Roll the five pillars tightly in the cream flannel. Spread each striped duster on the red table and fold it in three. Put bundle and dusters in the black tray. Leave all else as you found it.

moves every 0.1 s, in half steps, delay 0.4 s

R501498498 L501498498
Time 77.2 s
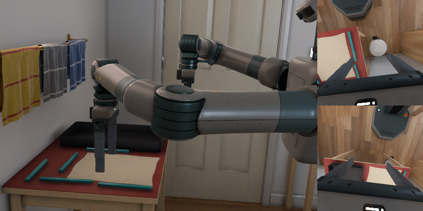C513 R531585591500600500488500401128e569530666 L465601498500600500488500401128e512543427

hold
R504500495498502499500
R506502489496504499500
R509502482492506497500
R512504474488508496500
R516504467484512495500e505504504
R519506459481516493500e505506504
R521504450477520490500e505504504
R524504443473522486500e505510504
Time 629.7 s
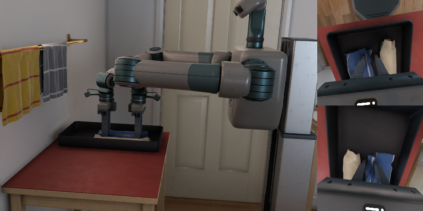C513 R445631643500600500510500599035e501543703 L482631639500600500491500400035e478541557

R501482498499500502496 L501484498499500502496
R502470501 L502472501
R502460504499500502495 L502462504500500500495
R502462514 L506462512
R499472524498500499493 L508472519498500499493
R494484534 L510484530497500500500
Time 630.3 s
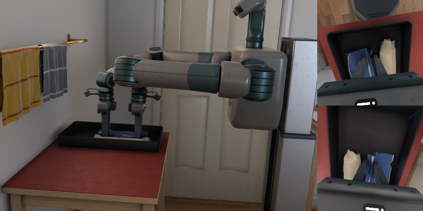C513 R445629643499600500510500599031e502542704 L482630639500600500491500400031e478540557

R492494539497500500494 L512494537497500500494
R494502541497500500500 L512502537497500500500
R496510538497500500500 L513510533497500500500
R498520526 L508520522
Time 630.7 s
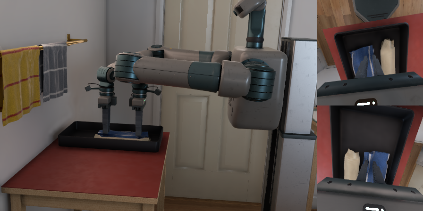C513 R445625646499600499510501599019e503540706 L483625641500600499491499400019e478538558

R499528514e502518504 L506530512
R499530507e496518495 L502530504
R502526501e498512496 L502526501
R501516498 L503516500
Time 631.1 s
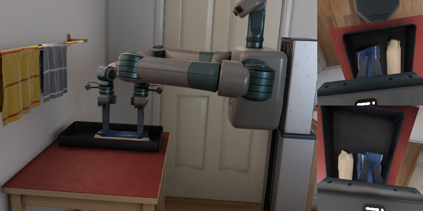C513 R443626653499600497510503599013e506541711 L485626648500600497491497400013e480539567

hold
hold
hold
hold
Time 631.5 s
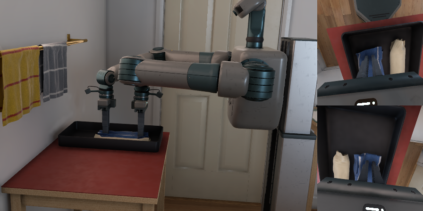C513 R443631654500600497510503599013e506543711 L485631649500600497491497400013e481542568

hold
R501500498
hold
R501500498
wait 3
R501500498
R501502498
L501502498
hold
hold
R501500498499500502507 L501502498500500500507
R501500496 L501502496
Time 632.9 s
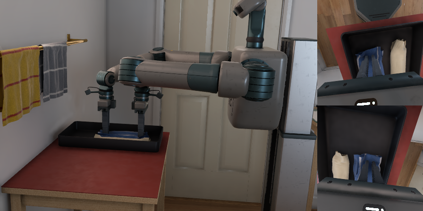C513 R443631654500600498510503599013e505543711 L485631649500600497491497400013e481542568

R501502496500500500507 L501500493500500500507
R502502491 L501500488
R501502488500500500508 L500500487500500500508
R500500487 L501502486
R500502487500500500507 L500502487500500500507
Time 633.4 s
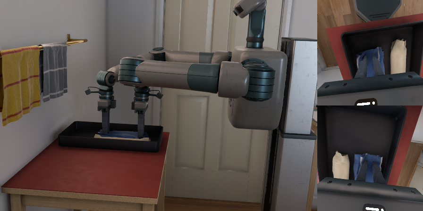C513 R443631654499600497510503599026e505543711 L485631649500600497491497400026e481543568

R501502486 L501500486
R501502486500500500507 L500500487500500500507
R501502486 L499500484
R500502487499500502507 L498502486499500502507
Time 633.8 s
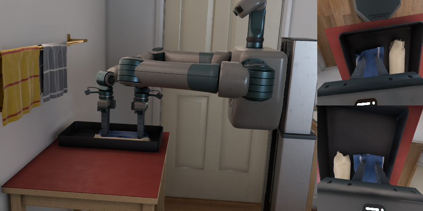C513 R443631652499600497510503599041e505544710 L485631647500600497491497400041e480542567

R500500487 L501502486
R500500487500500500507 L501502486500500500507
R501502486 L501500486
R501502486 L501502486
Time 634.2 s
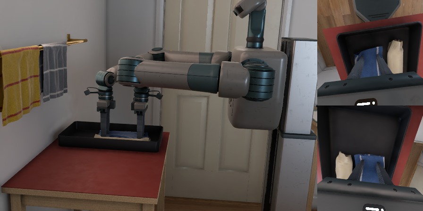C513 R443631650499600498510503599054e504544708 L485631645500600498491498400055e480542565

L500502487
hold
hold
hold
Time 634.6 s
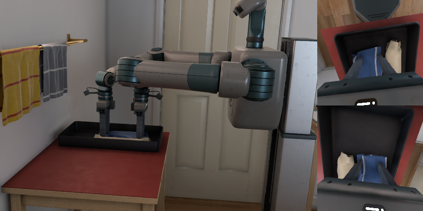C513 R443631649499600498510502599062e503544707 L485631644500600498490498400062e479542563

R501490496 L501490496
R502478494497500500500 L501478496
R504460495497502500500 L502460494497502500500
R504444498497504500493 L504444495497504500493
R506434499497506500495 L503434492497506500494
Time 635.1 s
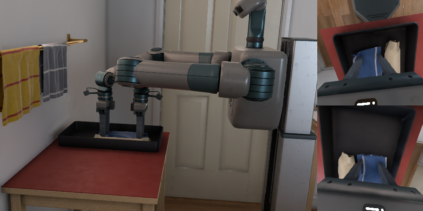C513 R443631648500600498510502599062e503544707 L485631643500600498490498400062e479542562

R507432498496508502500 L503430487496508502500
R507434498494510501500e509470512 L503434482494510501500
R508438496492514501500e509468512 L503438477492514501500
R513444493489520501500e512474517 L504444468489520501500
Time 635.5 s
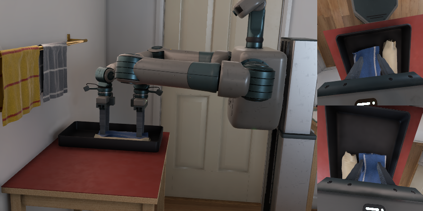C513 R443623648499600496512504599056e504540708 L485623642500600496489496401056e479537562

R515448491488526503500e519484527 L503448457488526503500
R520450487484532505500e521490532 L504450445484532505500
R519452485481534505500e528494539 L501452437481536505500
R522456482479538507500e531494542 L498456430478538508500
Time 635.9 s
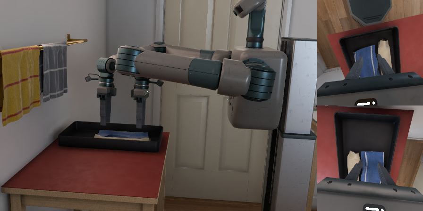C513 R444613647498600492519508598056e506535711 L485613639498600492481492402056e479531561

R520460480478540508500e534496544 L495458428477540510500
R520460477477540510500e532496540 L492462428477540510500
R518462476479538511500 L488462430477538510500
R517464475477536513500 L484464432477536513500
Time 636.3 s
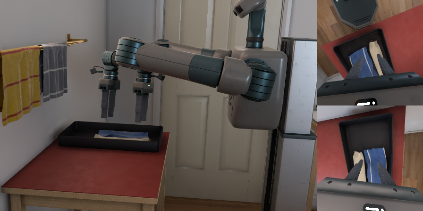C513 R447606646492598483537518591056e511533718 L485605630493598484463482409056e480523558

R512466474479536514500 L480466434478536516500e509456482
R510466475479536517500 L476466433479536517500e510456480
R509466472480536520500 L472466435478536518500
R509468469478536521500 L469468433478536521500
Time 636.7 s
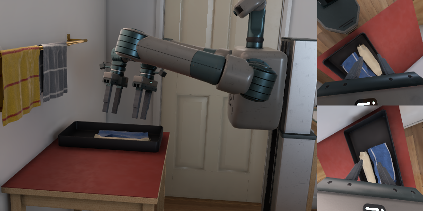C513 R450600642481595474555532577056e517531725 L483599618482595474446469422056e481516554

R509470466478536521500 L467470434480536523500
R507472465480536523500 L465472435480536525500
R507474462480536525500 L463472436480536525500
R505474461482536527500 L462472438482536527500
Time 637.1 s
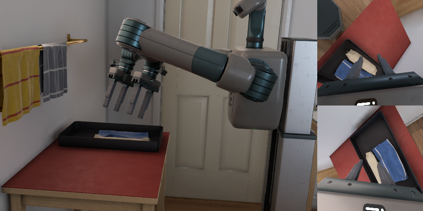C513 R451594638465588469565547560056e521531729 L478594608466589469435454440056e482508550

R503472460482534529500 L460472441482534529500
R502472458484534531500 L460472441484532531500
R500472457486532532500 L460474444486532532500
R499472459487530533500 L460472447487530530500
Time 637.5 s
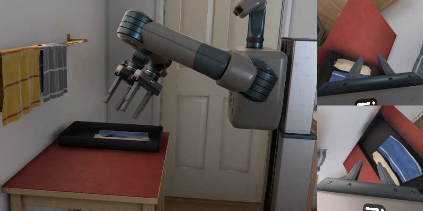C513 R451591633449580469568560543056e522533731 L472590599449580469432440457056e484504546

R496470459487528533500e454532449 L461474449488528531500e509480466
R493472459489526534500 L460472451490526533500
R491472460490526535500 L457474454491524534500
R487474457492524537500 L456474456493524535500
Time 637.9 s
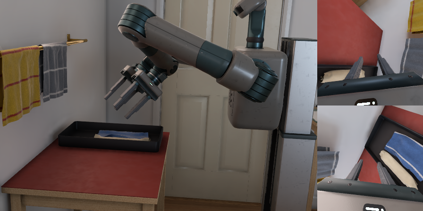C513 R452587627431567474563574524056e519537727 L465586589431567474437426476056e485499539

R485472458492524537500 L453474456492524537500
R481474460495524536500 L450474456493522538500
R478474460496524538500 L449474458496522538500
R475474460498522539500 L448474462496520538500
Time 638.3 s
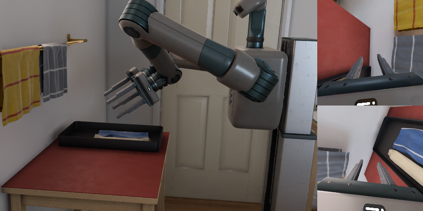C513 R450582620416551482550586511056e511543718 L458582582416551482450414489056e486496533

R474474462498520539500e463530413 L447474464498520539500e494530449
R471474465499518540500e468526420 L449476468498518539500e490546441
R470474467499516540500e473522424 L449476468499516540500e487558429
R469476468499514540500 L449476471501514538500e489564429
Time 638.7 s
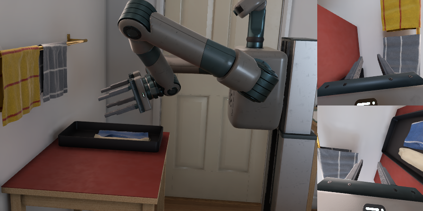C513 R446578614405532493532595502056e502550704 L449578575405532492468405497056e486497526

R468476470499512540500 L451474472502512540500e491566433
R465476473502512540500 L450476476502512540500e493568437
R463476476502510540500 L449476478502510540500e494566445
R462478481503508538500 L451478482502510540500e495562454
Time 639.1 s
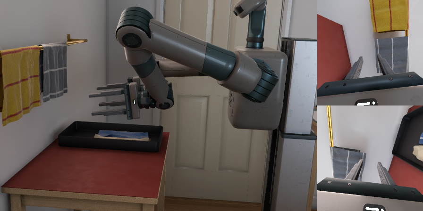C513 R441574608401510503510600500056e496554690 L440574569401510502490401500056e485503517

R463480482504506534500 L455480486503508535500e497558462
R470482487504504528500e496518472 L466484489501506528500e498550470
R476486492503502520500e501522483 L473486492501504521500e500540474
R486492495500500513500 L485490496500502513500
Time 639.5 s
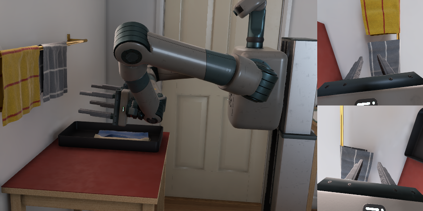C513 R434570603402485510485599501056e493558678 L430570565401485508515401498056e483516505

hold
R502496501500500503500
hold
hold
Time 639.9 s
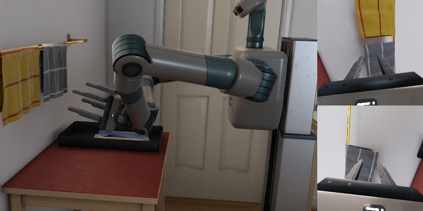C513 R429569601405472511472596503056e492560674 L424568563404473511527404497056e483522501

hold
hold
hold
R501496506 L502498504
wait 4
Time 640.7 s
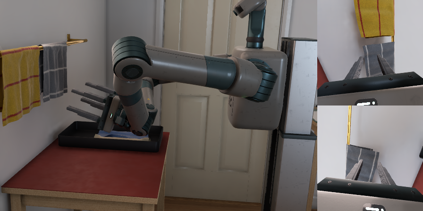C513 R429568601405470511471596503056e493561674 L424568563405471511529404497056e483524500

R493500502500500503500 L492496504499500504500
R482502504501500506500 L482496504501500508500e496522495
R465506506500500510500 L465496506501500511500e497538488
R454506505500500513500 L456498504502500514500e498552483
R448508505502500514500 L451496505501500516500e499560482
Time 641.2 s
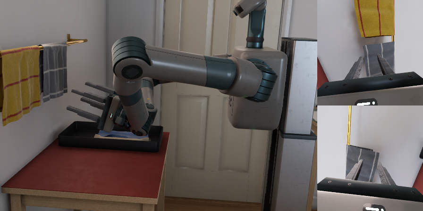C513 R428568601405470511471596503056e493561674 L424568563405471511529404497056e483524500

R445506506502500514500 L449494506501500516500e499560484
R444498507503500512500 L448488508501502511500e501550486
R444490507501500508500 L449484506501502508500e503542482
R447482507 L449480506e506538479
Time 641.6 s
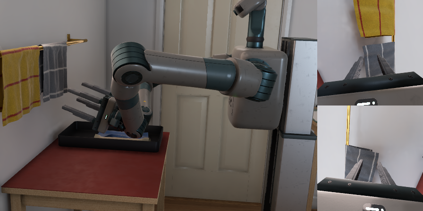C513 R423569602407466511466594504056e493562673 L419568564407466510534406496056e483528499

R449480506500500503500 L452480506500500503500e505534484
R457480507 L458480505e504528488
R467482507500498503489 L469484504499500502490e503524490
R484484505 L484484505e505518491
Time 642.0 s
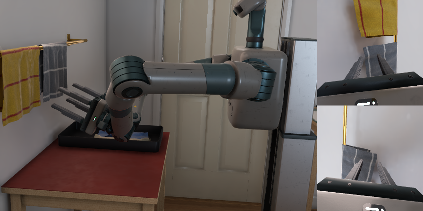C513 R412569603410459511459591505056e492563671 L408566565410459510541409495056e483538495

R496484505500500500483 L498484503499500502490e505514486
R506490502 L506490502e507518485
R509494502500500500490 L510494500500500500490e507518485
R510500500 L510500500500500500490
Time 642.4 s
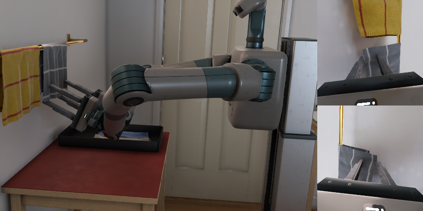C513 R406567603410458511458591505051e492562670 L402564565410458510542409495046e484542493

R510502500500500500490 L512502501500502500490
R512502501 L512504501500500500490
R512502501500500500493 L512502501500500500492
R512502501500500500493 L512502501500500500492
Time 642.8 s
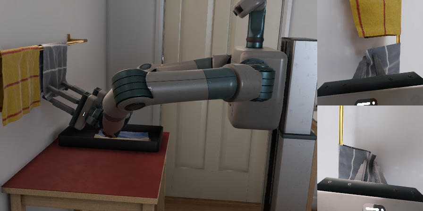C513 R405565604410457511458591505025e492561670 L402563565410458510542409496026e485544491

R512502501500500500495 L512500501
R510502500 L509500502
L507500501
hold
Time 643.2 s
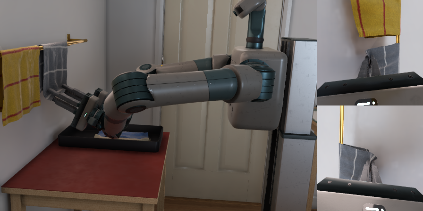C513 R406566603410458511458591505006e492561671 L403563565410458510542409495009e485546490

hold
hold
hold
hold
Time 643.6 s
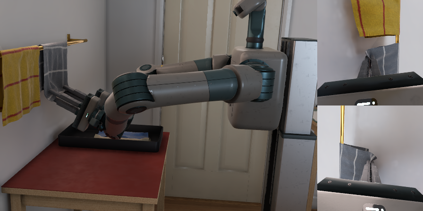C513 R408567603410458511458591505003e492562671 L404564565410458510542409495009e485546490

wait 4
L503494502500500500509
L506490502500500500511
L509492502
L512494501499500502493e505512491
L513500500
L513504500500500500494
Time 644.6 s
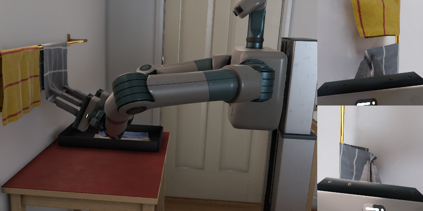C513 R408567603410458511458591505003e492562671 L404564565410458510542409495020e485546490

L509508502500500500494
L505506504500500500495
L502504504
hold
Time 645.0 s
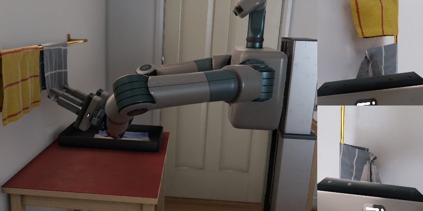C513 R408567603410458511458591505003e492562671 L406564565410458510542409495004e486547488

hold
hold
hold
hold
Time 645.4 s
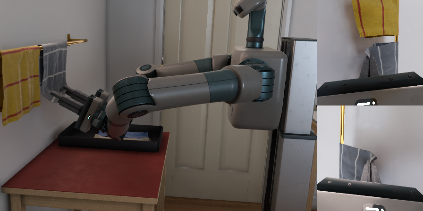C513 R408567603410458511458591505003e492562671 L406565565410458510542409495002e486548488

hold
hold
hold
hold
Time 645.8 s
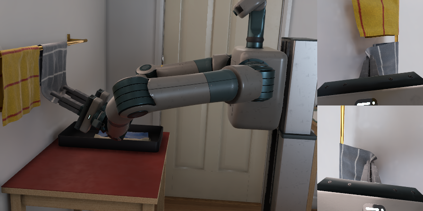C513 R408567603410458511458591505003e492562671 L406565565410458510542409495002e486548488

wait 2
R503494502499500502510
R506492502499500502514
R509492502
R513496500500500500496
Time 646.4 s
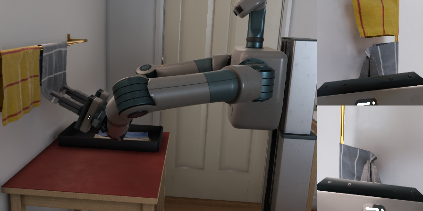C513 R408567603410458511458591505003e492562671 L406565565410458510542409495002e486548488

R514500501
R514504501500500500483
R509506502
R504506501
